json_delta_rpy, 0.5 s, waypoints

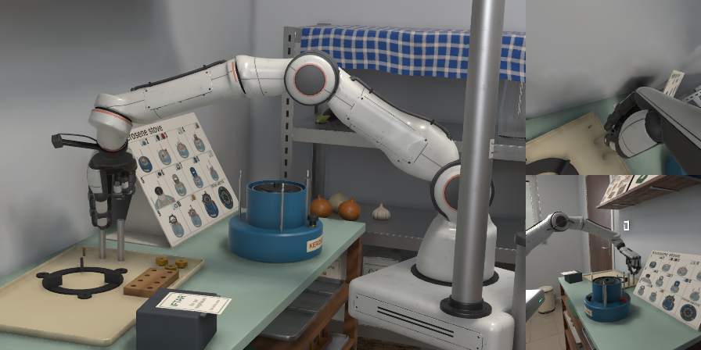R 756 350 96, 2 -1 -100, 84 -55 2, 3, tips 21 53 176, 34 77 178, 8 77 177, -14 57 86, -30 57 78. Base. Camera -789 1433 607, 68 -70 -21, -72 -70 2

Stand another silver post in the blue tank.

{"arm": {"position": {"x": -1.1, "y": -3.1, "z": 22.7}, "rotation": {"roll": 0.0, "pitch": 0.1, "yaw": -0.2}, "grip": 0.00, "thumb": {"thumb_x": 2.1, "thumb_y": 19.9, "thumb_z": -7.0}, "index": {"index_x": -2.3, "index_y": -10.8, "index_z": -4.0}, "middle": {"middle_x": -0.4, "middle_y": -9.5, "middle_z": -4.4}, "ring": {"ring_x": -0.3, "ring_y": 1.4, "ring_z": -4.2}, "little": {"little_x": -0.4, "little_y": 1.8, "little_z": -4.6}}, "base": {"forward": 0.1, "left": -0.1, "turn_left": 0.0}}
